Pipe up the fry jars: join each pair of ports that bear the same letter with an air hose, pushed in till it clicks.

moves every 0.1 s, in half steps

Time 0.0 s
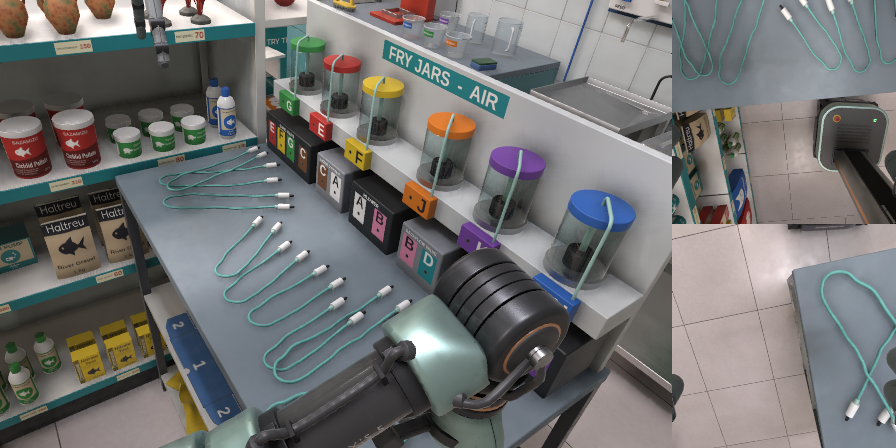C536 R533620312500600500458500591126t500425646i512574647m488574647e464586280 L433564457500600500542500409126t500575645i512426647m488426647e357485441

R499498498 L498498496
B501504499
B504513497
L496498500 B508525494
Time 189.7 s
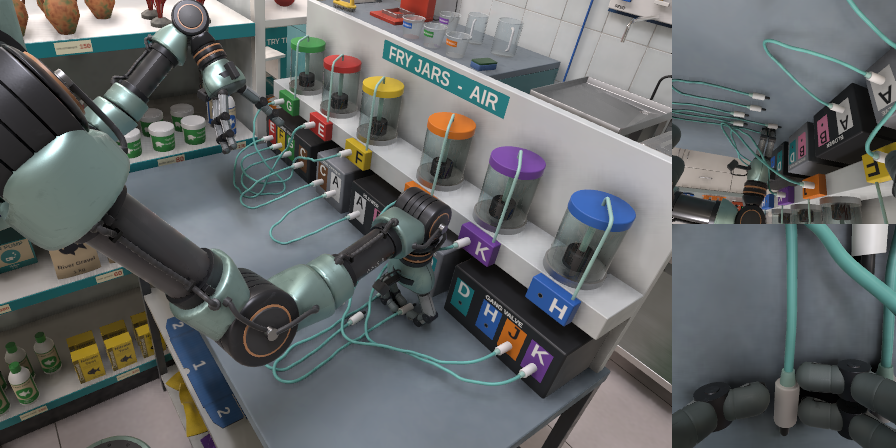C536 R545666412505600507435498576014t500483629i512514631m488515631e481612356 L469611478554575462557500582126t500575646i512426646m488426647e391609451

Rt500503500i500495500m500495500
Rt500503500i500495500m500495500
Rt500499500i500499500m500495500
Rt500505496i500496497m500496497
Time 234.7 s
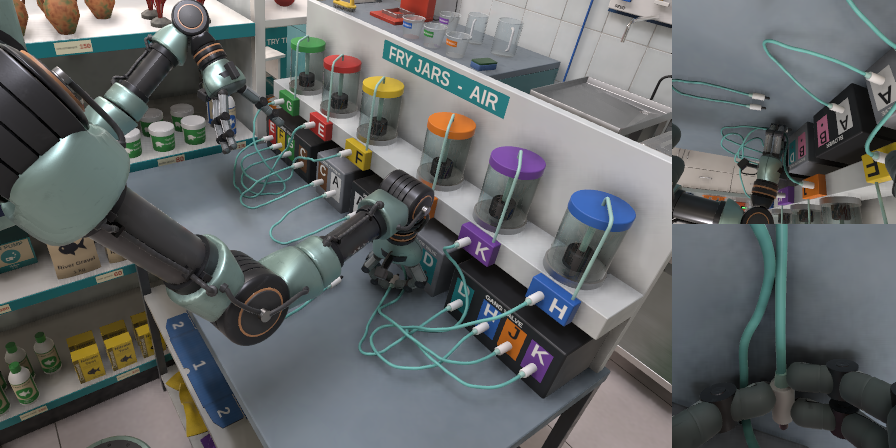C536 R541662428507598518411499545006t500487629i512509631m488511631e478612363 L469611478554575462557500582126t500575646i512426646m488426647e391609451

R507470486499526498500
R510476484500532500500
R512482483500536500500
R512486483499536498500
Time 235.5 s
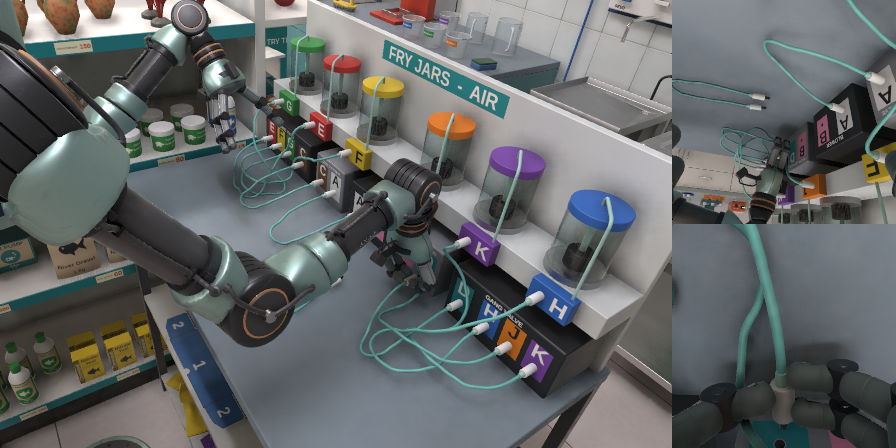C536 R547656423515598512438500579006t500487629i512509631m488511631e480611362 L469611478554575462557500582126t500575646i512426646m488426647e391609451

hold
hold
hold
R500494500500502500500
R504492503501504497500
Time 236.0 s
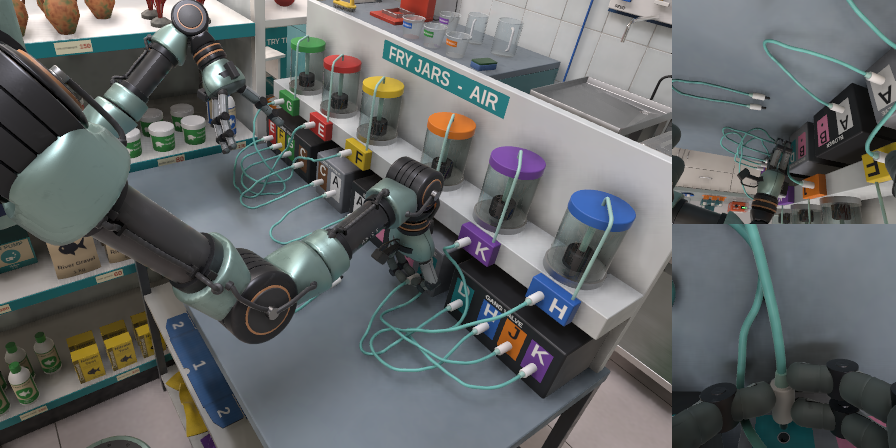C536 R548656423516598512440500580006t500487629i512509631m488511631e481610363 L469611478554575462557500582126t500575646i512426646m488426647e391609451

R504494505
R504496505500502500500
R507496505
R510498506
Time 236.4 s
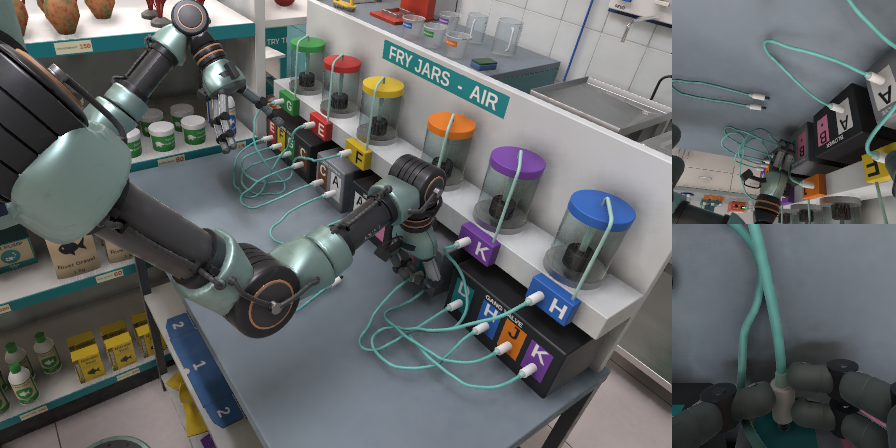C536 R550656424516598512441500581006t500487629i512509631m488511631e481609364 L469611478554575462557500582126t500575646i512426646m488426647e391609451

R510498506
R511496510
R515494513
R518494514
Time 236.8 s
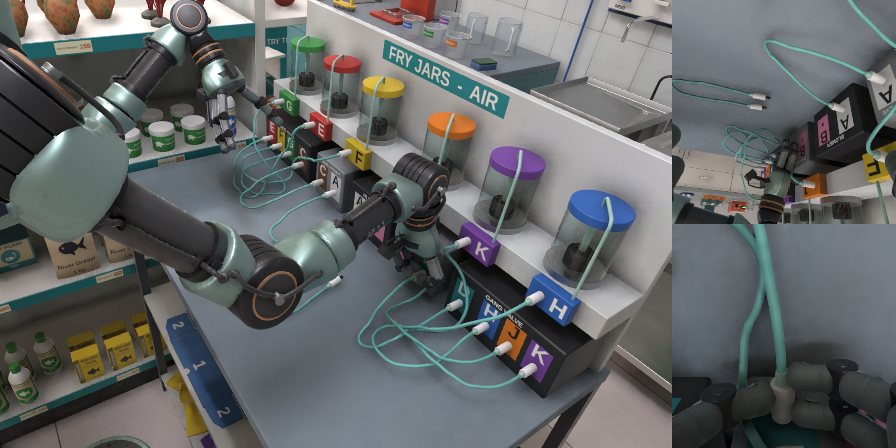C536 R551656426516598511441500581006t500487629i512509631m488511631e483607366 L469611478555575462557500582126t500575646i512426646m488426647e391609451

R520492515
R522492514
R519490513
hold
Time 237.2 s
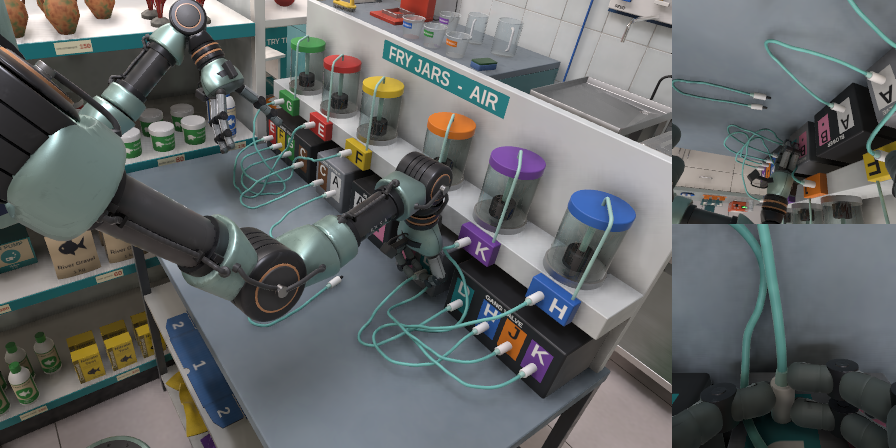C536 R552656426515598511441500581006t500487629i512509631m488511631e484606368 L468611478555575462557500582126t500575646i512426646m488426647e391609451

hold
R509492505
R499496498
R496496497
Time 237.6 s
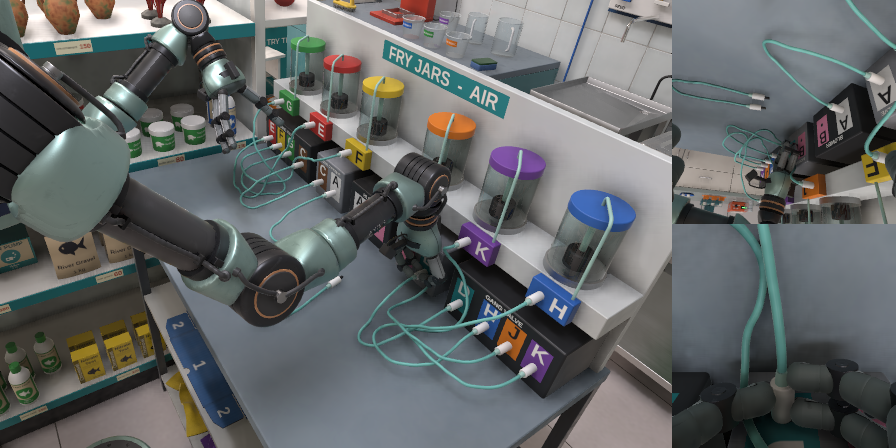C536 R552656426517598512441500581006t500487629i512509631m488511631e483607367 L469611478554575462557500582126t500575646i512426646m488426647e391609451

R496496495
hold
R496496497
hold
hold
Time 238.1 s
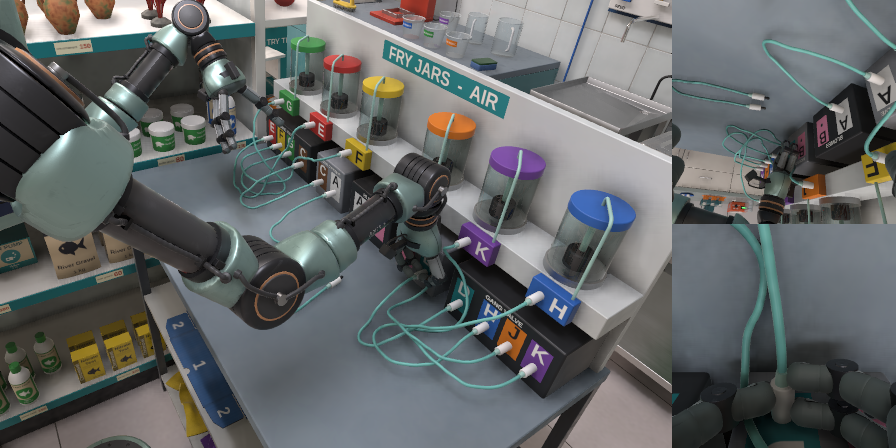C536 R552656426517598512441500581006t500487629i512509631m488511631e483607366 L469611478554575462557500582126t500575646i512426646m488426647e391609451

Rt500517489i500485491m500485491
Rt500512492i500491494m500490494
Rt500501498i500502498m500500498
Rt500493500i500509499m500508499
Rt500492501i500510500m500509500
Rt500492501m500509500
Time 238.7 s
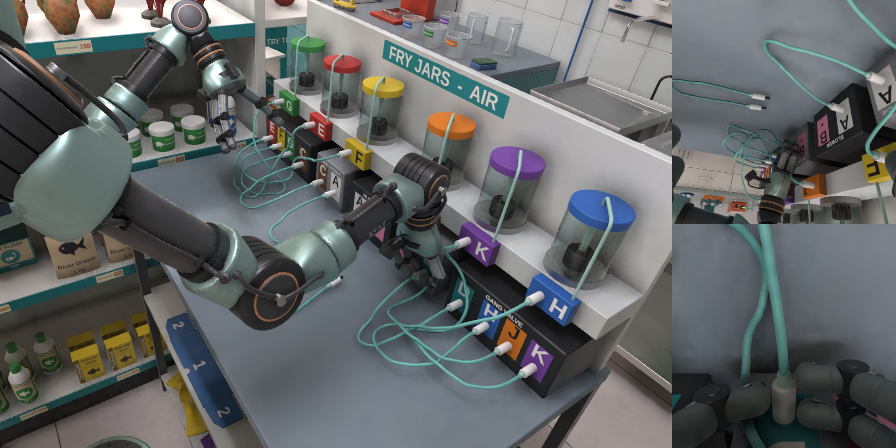C536 R552655426516598512441500581017t500482629i512516630m488516630e483608366 L469611478554575462557500582126t500575646i512426646m488426647e391609451

Rt500497500m500506500
Rt500498500i500501500m500504500
R497494499
R491480495
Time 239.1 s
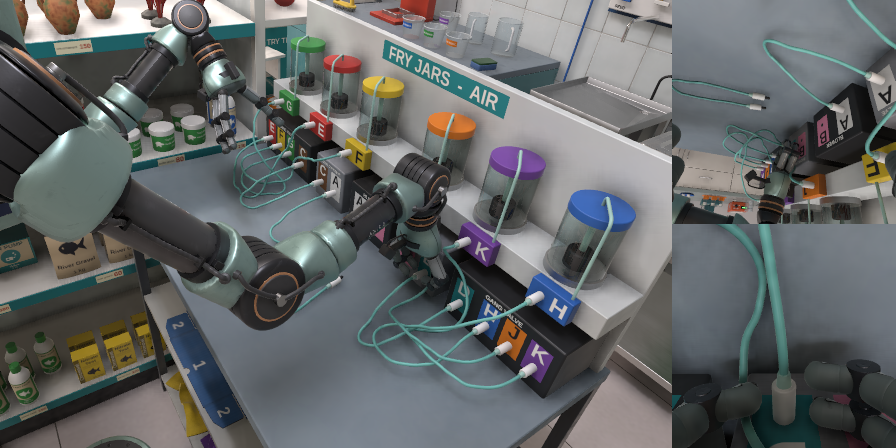C536 R552655426516598512441500581025t500478629i512520631m488522630e483608366 L469611478554575462557500582126t500575646i512426646m488426647e391609451

R481468487m500500501
R458470472499496503500t500501500m500499500
R436478459497494504500
R425490458495494504500t500503499i500498499
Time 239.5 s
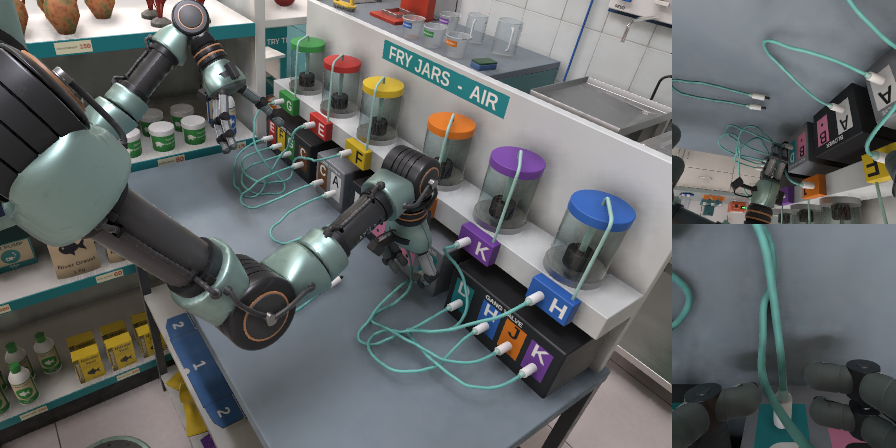C536 R543650421515598511439500579025t500479629i512520631m488522631e479612360 L469611478554575462557500582126t500575646i512426646m488426647e391609451

R420502467495494507500t500505498i500496498m500497498
R422516495495492507500t500506497i500495498m500495498
R431526526495492507500t500498501i500502501m500498501
R443530552495494507500
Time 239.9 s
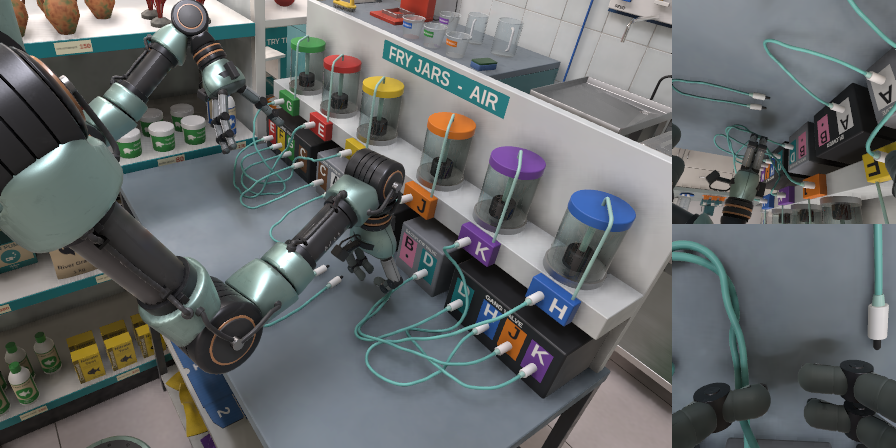C536 R527653419510599509435500576017t500483627i512516629m488518629e469618359 L469611478554575462557500582126t500575646i512426646m488426647e391609451

R454532562495494504500t500496502m500501501
R466524554497494504500
R477514535
R488508517
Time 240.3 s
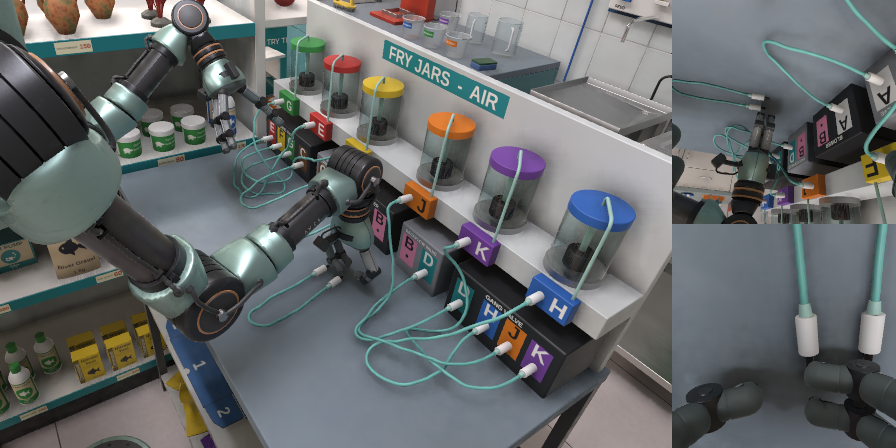C536 R520659430507600506432500574023t500479629i512520631m488519630e463617369 L469611478554575462557500582126t500575646i512426646m488426647e391609451

R495502504500500500500
hold
hold
R484496490501496502500
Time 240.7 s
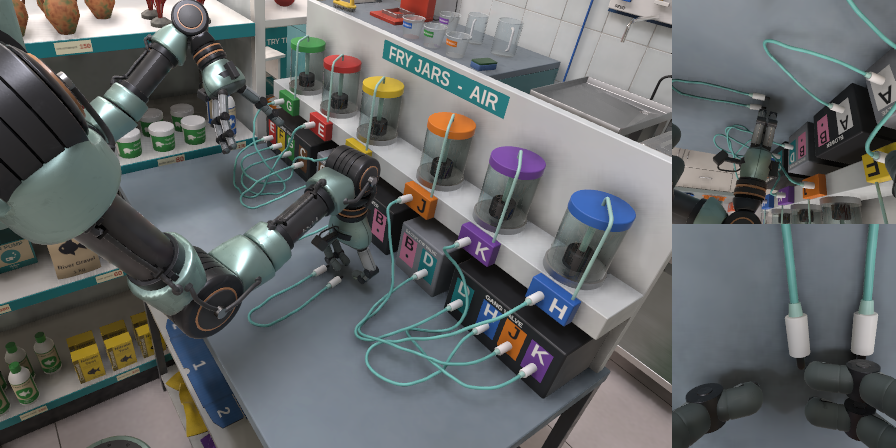C536 R519659431507600506432500573023t500479629i512520631m488519630e462617370 L469611478554575462557500582126t500575646i512426646m488426647e391609451

R469498482501492502500
R464506480503490501500
R467514482503492501500
R481518489
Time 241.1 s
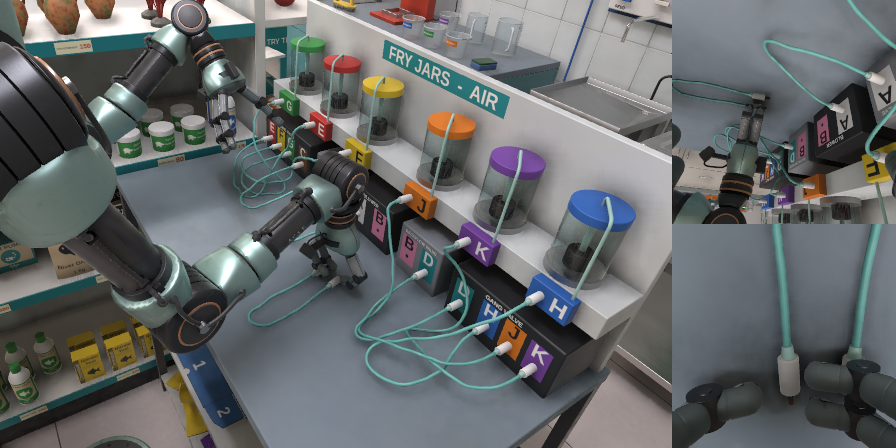C536 R513661428505600508428498569023t500479629i512520631m488519630e457620366 L469611478554575462557500582126t500575646i512426646m488426647e391609451

R496518495500498500500
R509514491
R516508483
R513506485
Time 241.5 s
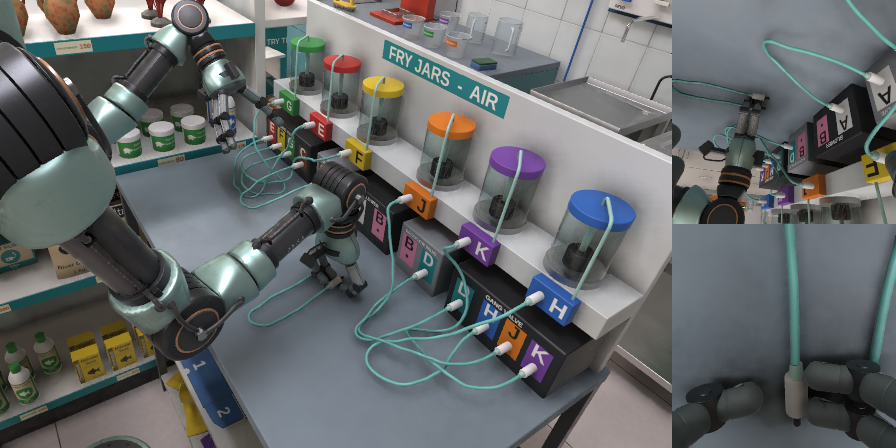C536 R514664426505600508427498568023t500479629i512520631m488519630e458621363 L469611478554575462557500582126t500575646i512426646m488426647e391609451

R503508492
hold
hold
hold
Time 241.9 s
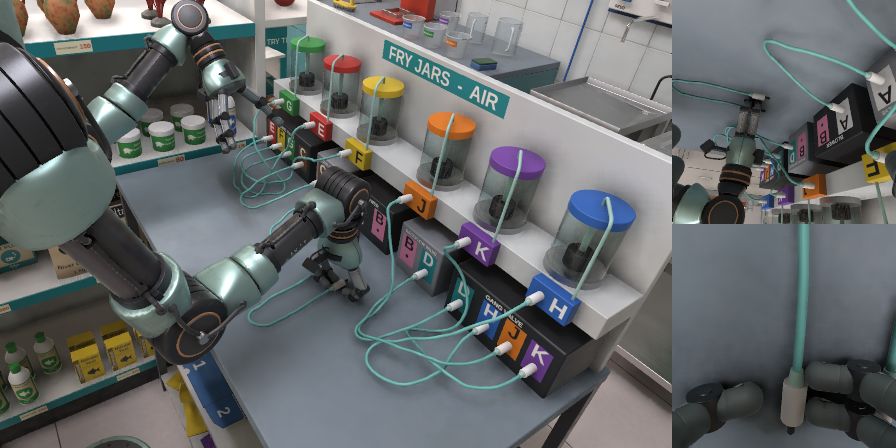C536 R515665425505600508427498568023t500479629i512520631m488519630e458621363 L469611478554575462557500582126t500575646i512426646m488426647e391609451

hold
hold
Rt500506500i500495500m500495500
hold
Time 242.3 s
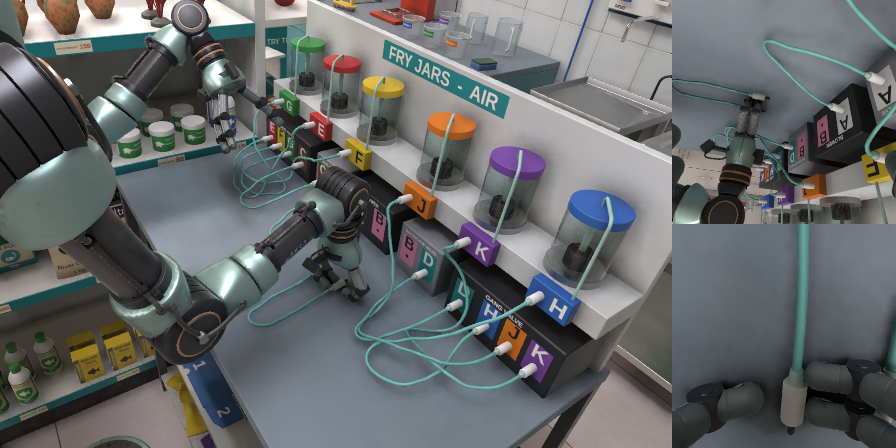C536 R515665425505600508427498568021t500481629i512519631m488518630e458621363 L469611478554575462557500582126t500575646i512426646m488426647e391609451

Rt500505500i500495500m500495500
Rt500503500i500495500m500495500
Rt500502500i500495500m500495500
R499500498t500503500i500495500m500495500
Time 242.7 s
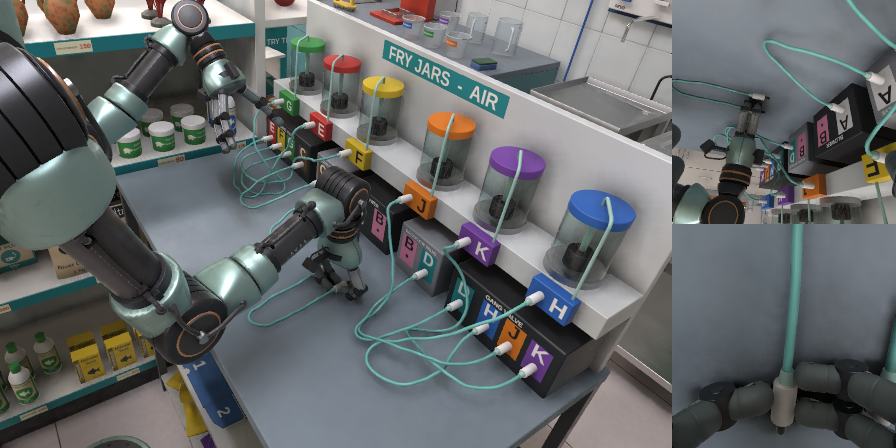C536 R515665425505600508427498568010t500486630i512513631m488512631e458621363 L469611478554575462557500582126t500575646i512426646m488426647e391609451

Rt500501498i500498499m500498499
R499500498t500508494i500493496m500494496
Rt500515489i500487492m500487492
Rt500517489i500486492m500486492
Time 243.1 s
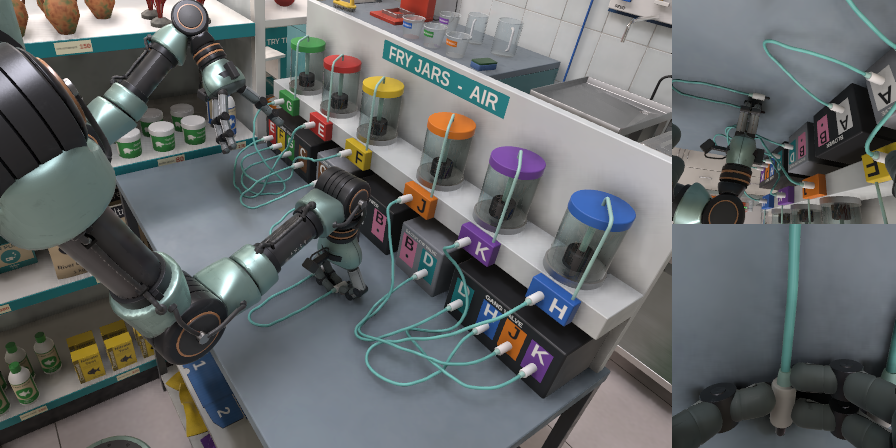C536 R515666425505600508427498568006t500487628i512511630m488511630e458621363 L469611478554575462557500582126t500575646i512426646m488426647e391609451

R503488501
R511472504502502499500
R532464511505508497500
R561468522509514496500i500486492
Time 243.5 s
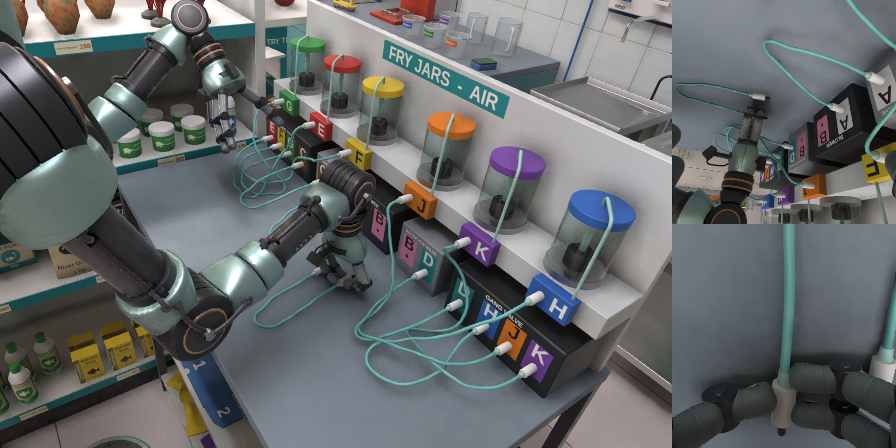C536 R518661426506599509429498570006t500488628i512511630m488511630e461620364 L469611478554575462557500582126t500575646i512426646m488426647e391609451

R583476529512516497500
R588482531512518497500
R578486529511516495500
R553490523507508497500
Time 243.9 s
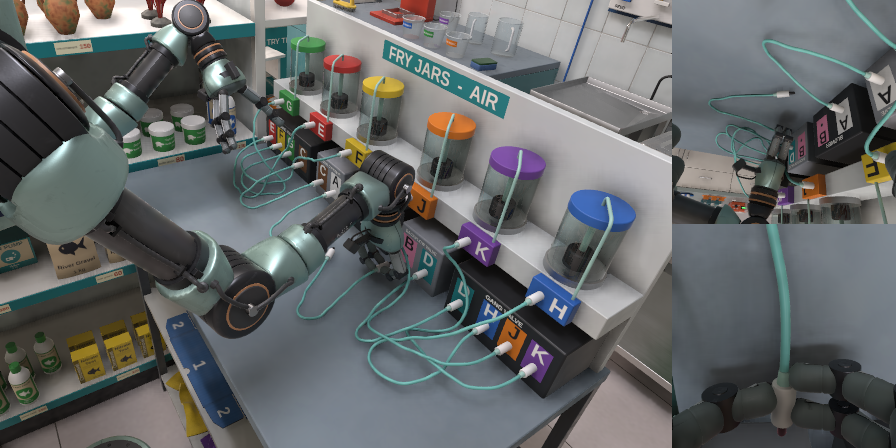C536 R536658433510598516438493578006t500488628i512510630m488511630e474612368 L469611478554575462557500582126t500575646i512426646m488426647e391609451

R529492515504504498500
R512496506
hold
hold
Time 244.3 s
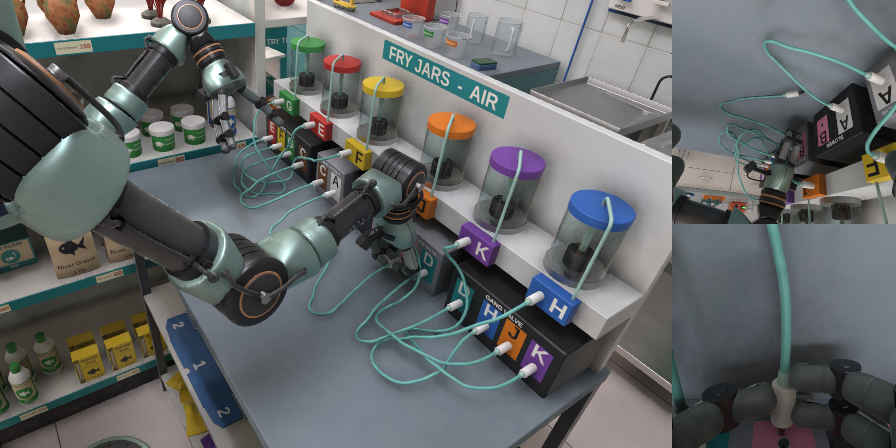C536 R541657435511598518439493579006t500488628i512510630m488511630e477610369 L469611478554575462557500582126t500575646i512426646m488426647e391609451

hold
R498496501499498498500
R500494504499496498500
R503496505
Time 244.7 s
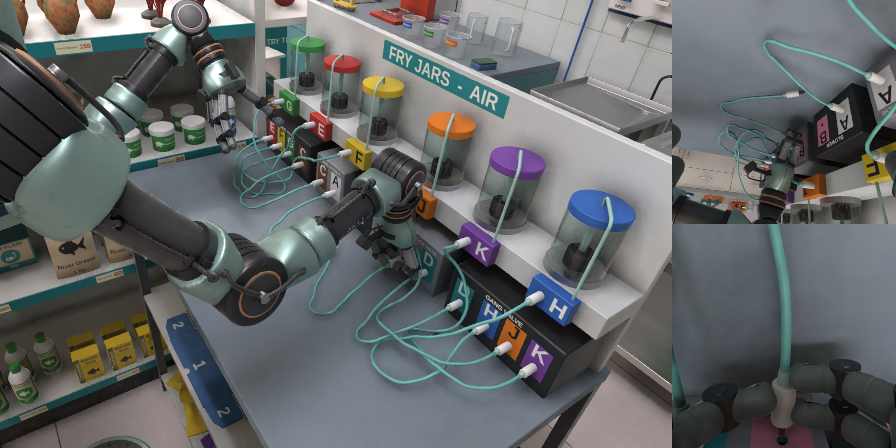C536 R541657435512598518438493578006t500488628i512510630m488511630e477610370 L469611478554575462557500582126t500575646i512426646m488426647e391609451

R504496505
R507496505
R510494506
R511490508
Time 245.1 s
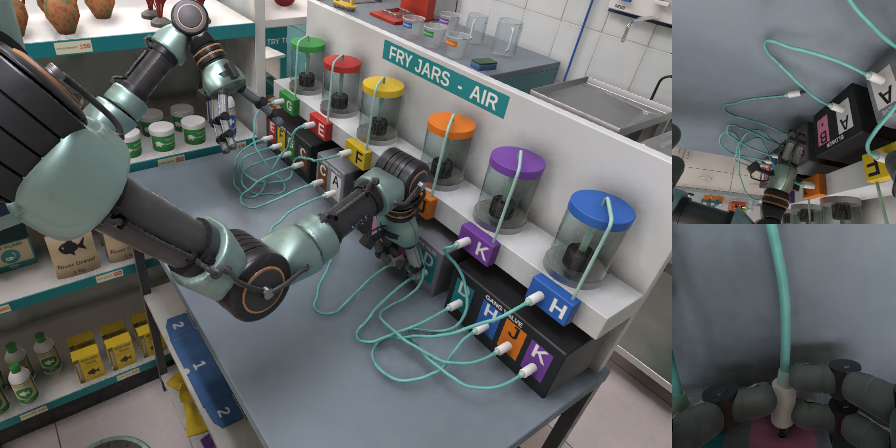C536 R542657436512598518438493578006t500488628i512510630m488511630e478609371 L469611478554575462557500582126t500575646i512426646m488426647e391609451

R513488509
R519486511
R522486514
R524486517
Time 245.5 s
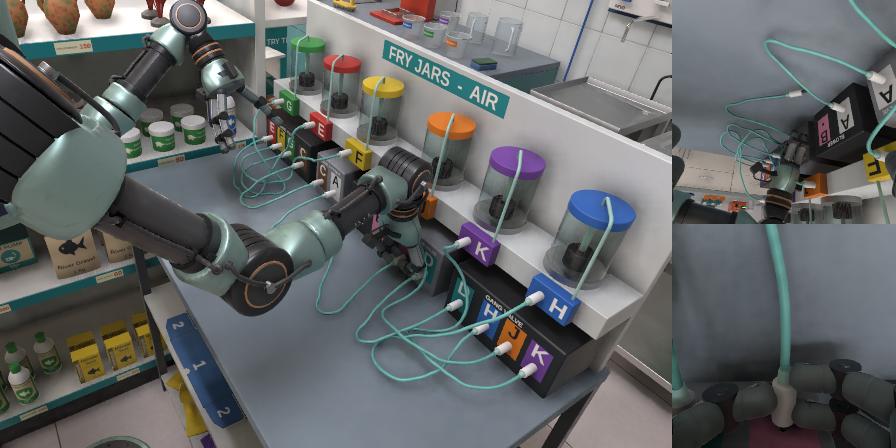C536 R543657437512598518437493578006t500488628i512511630m488511630e479607372 L468611478555575462557500582126t500575646i512426646m488426647e391609451

R527484518
R528484518
hold
hold
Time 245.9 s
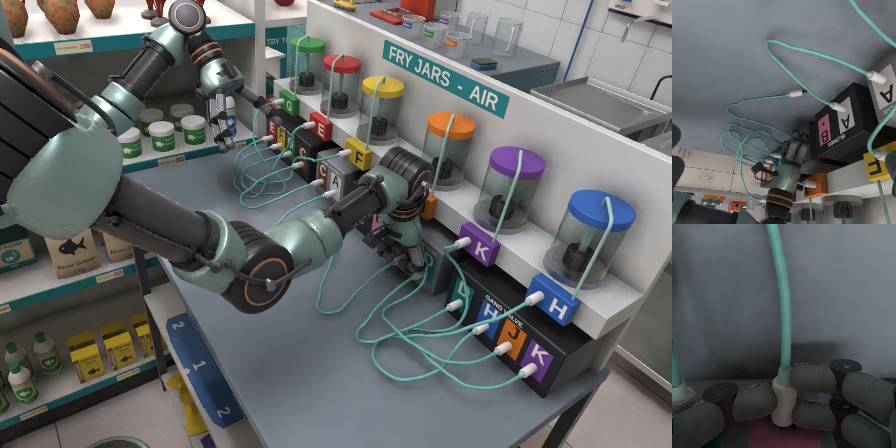C536 R544657437512597519437493577006t500488628i512511630m488511630e480607372 L468610477555575462557500582126t500575646i512426646m488426647e391609451

R513484509
R504484505
R508486507
R514484511
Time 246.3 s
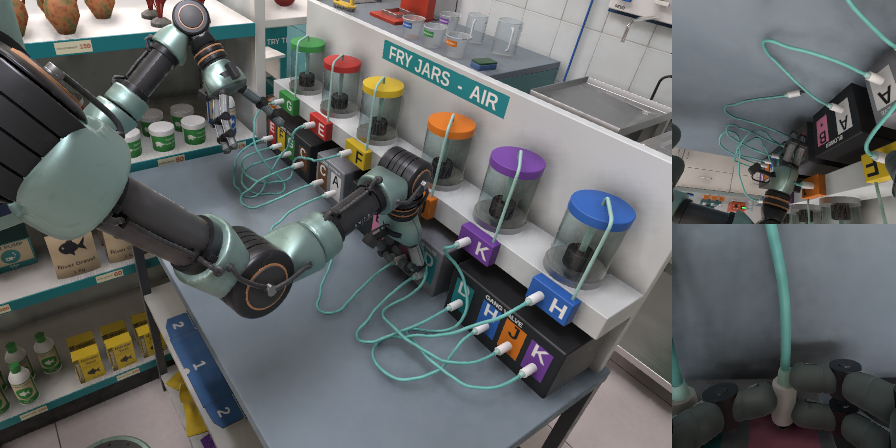C536 R544657437512597519437493578006t500488629i512511630m488511630e479608371 L469611478554575462557500582126t500575646i512426646m488426647e391609451

R521482516
R527482520
hold
hold
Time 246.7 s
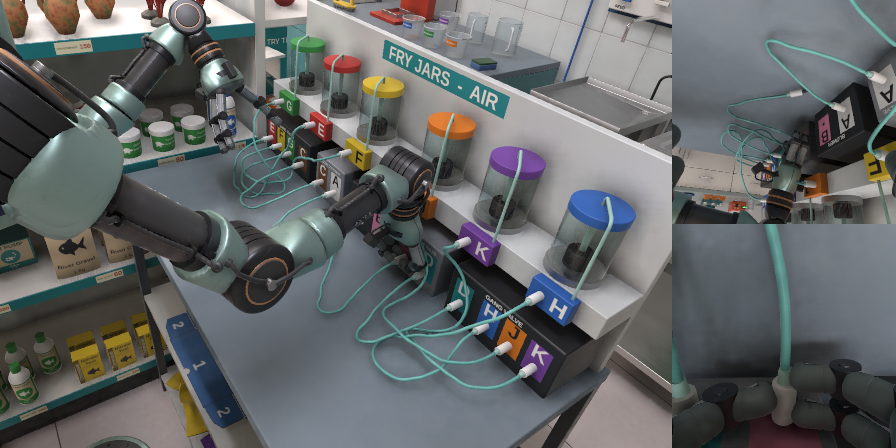C536 R544657437512597519437493577006t500488629i512511630m488511630e480606372 L468610477555575462557500582126t500575646i512426646m488426647e391609451

hold
R512482512
R503484505
R506484508
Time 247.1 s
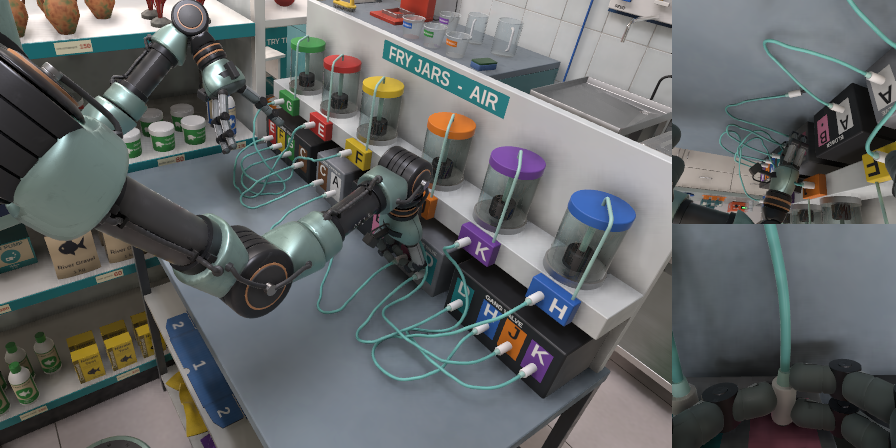C536 R544656437513597519437493578006t500488629i512510630m488511630e479608371 L469611478554575462557500582126t500575646i512426646m488426647e391609451

R512482512
R519480516
R525480519
hold
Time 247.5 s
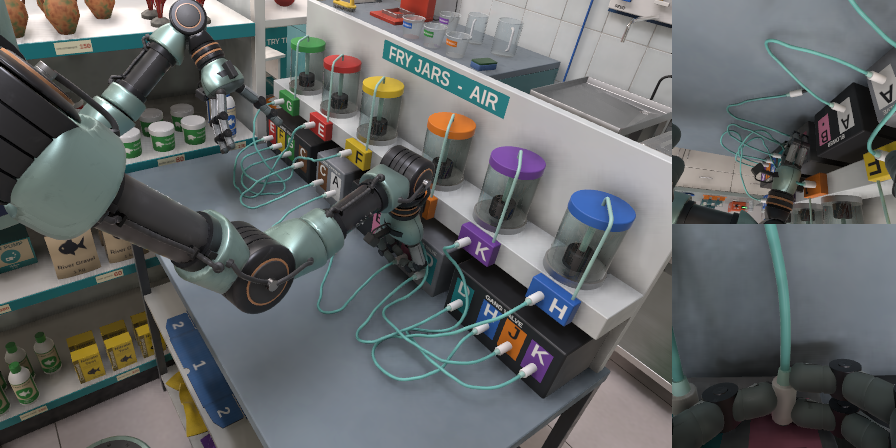C536 R544656437512598519437493578006t500488629i512511630m488511630e480607372 L468610477555575462557500582126t500575646i512426646m488426647e391609451

hold
hold
Rt500516489m500485491
hold
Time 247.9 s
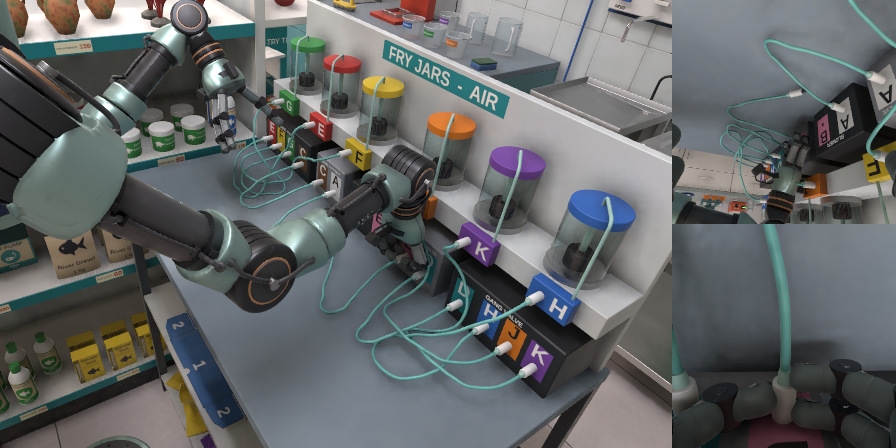C536 R545656438512597519437492577006t500488629i512511630m488511631e480606373 L469611478555575462557500582126t500575646i512426646m488426647e391609451

R511486510
R504492503
R499496498
R496496497
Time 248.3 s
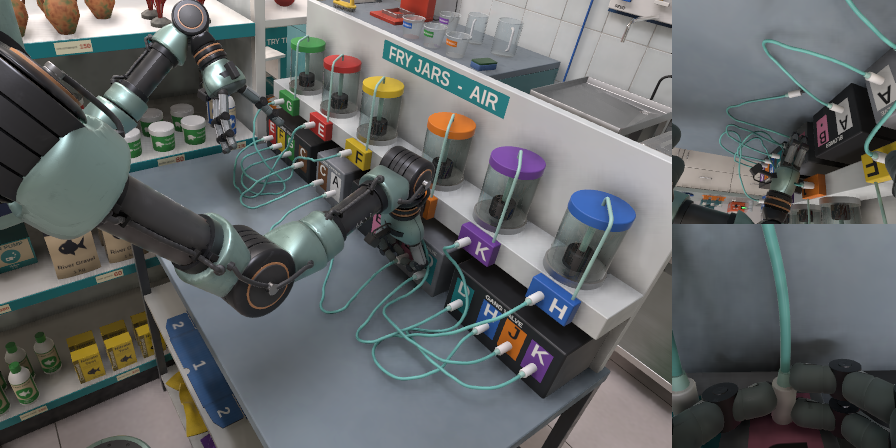C536 R545656438513597520437492577006t500488629i512510630m488511630e479608371 L469611478554575462557500582126t500575646i512426646m488426647e391609451

hold
R497494499
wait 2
Rt500514490i500488493m500487492
Rt500506495i500496497m500495496
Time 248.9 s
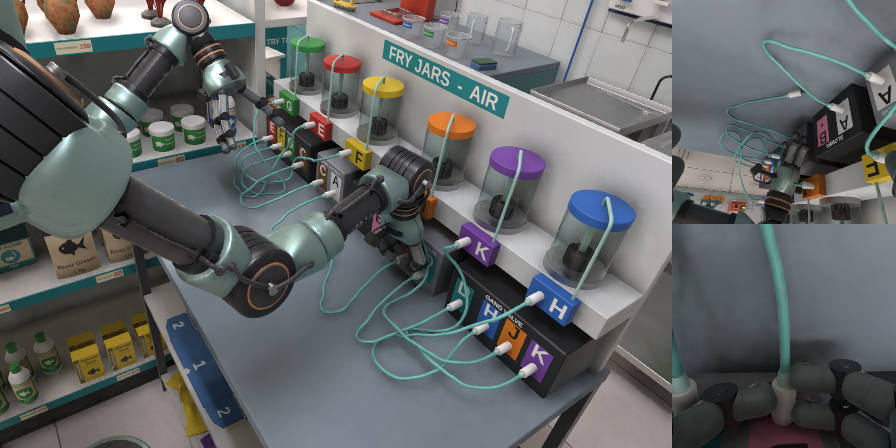C536 R545656438513597520437493578006t500488629i512510630m488511631e479608371 L469611478554575462557500582126t500575646i512426646m488426647e391609451

Rt500495500i500506500m500505499
Rt500492502i500509501m500508500
Rt500491502i500509501m500509501
Rt500493502i500505501m500506501
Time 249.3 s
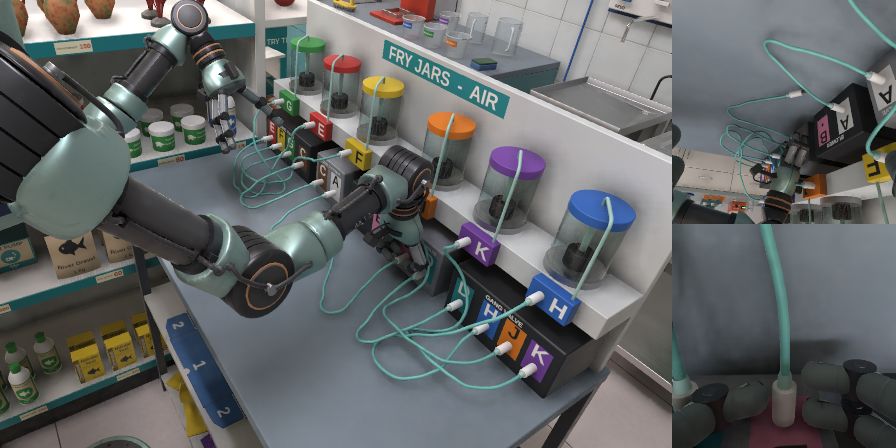C536 R544656437513597519437493578020t500482629i512519631m488519631e479608371 L469611478554575462557500582126t500575646i512426646m488426647e391609451

Rt500494501i500502500m500502500
Rt500494500
hold
hold
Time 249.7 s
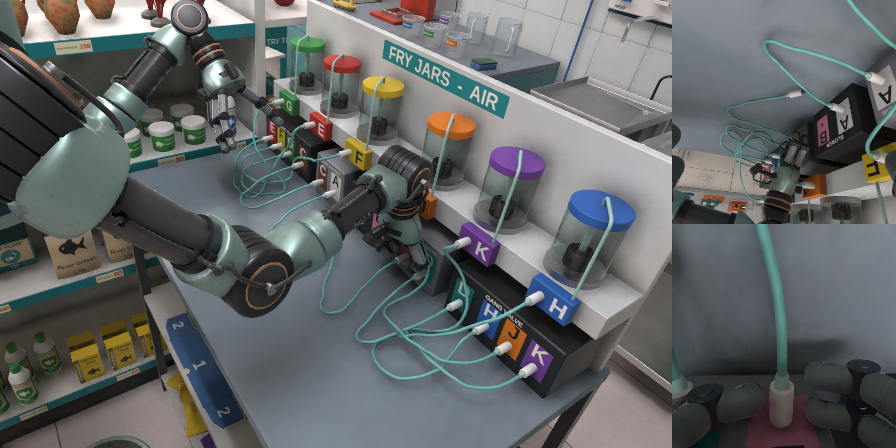C536 R544656437513597519437493578023t500480628i512520631m488520630e479608371 L469611478554575462557500582126t500575646i512426646m488426647e391609451

R497488495t500495502
R489474487495500503500
R471466476493494503500
R446468466493488503500t500498501
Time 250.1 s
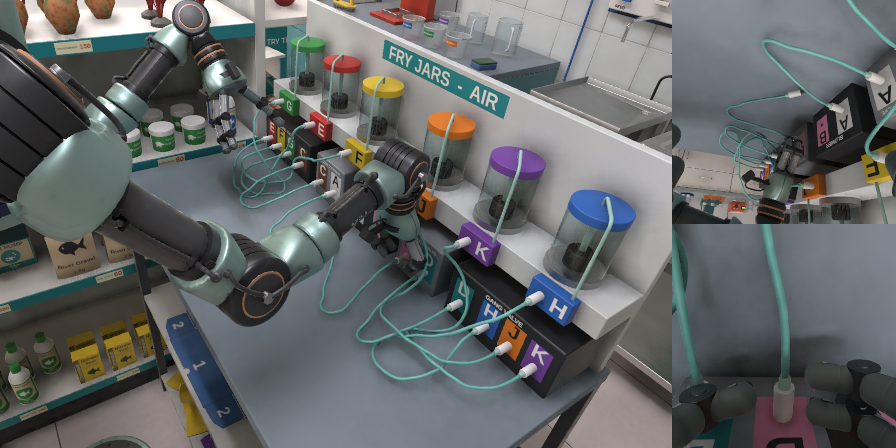C536 R540652434512598517435494576027t500476630i512520631m488520630e478610369 L469611478554575462557500582126t500575646i512426646m488426647e391609451

R429484476491482504500t500502500
R424500508490478503500t500504499
R431514542490476503500
R446520563490476503500
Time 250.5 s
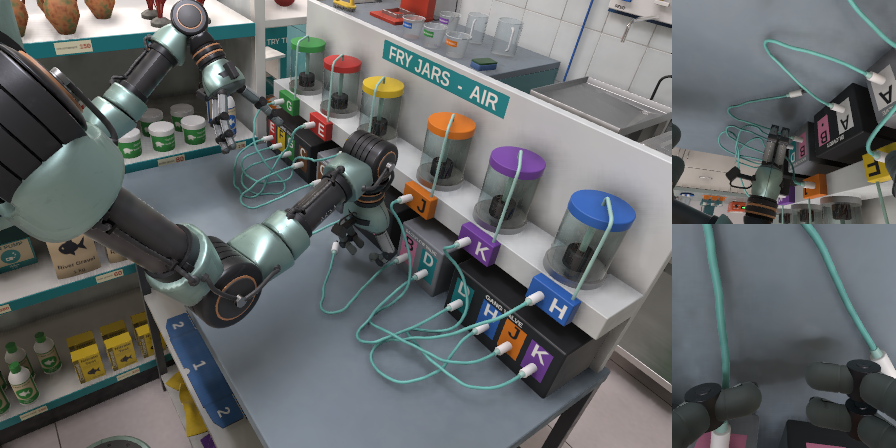C536 R525653438507599513423497564024t500479629i512520631m488520630e469613372 L469611478554575462557500582126t500575646i512426646m488426647e391609451

R456518574492478502500t500501500
R458516575492480502500
R460514565494482501500
R471510547496486500500
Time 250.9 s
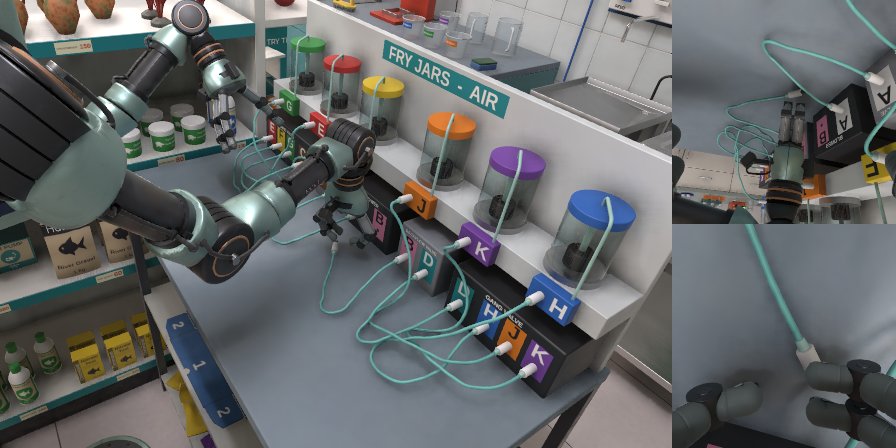C536 R517657453505600508415500552023t500479630i512520631m488520630e464608386 L469611478554575462557500582126t500575646i512426646m488426647e391609451

R482504527
R492500511500498500500
hold
hold
